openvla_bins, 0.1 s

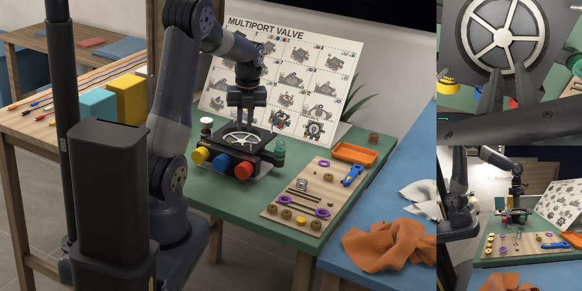R 76 -56 1636, -4 88 48, 100 0 8, 17. Base. Camera 870, 4 -88 -48

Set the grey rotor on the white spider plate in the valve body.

128 128 128 128 128 128 39 128 128 128
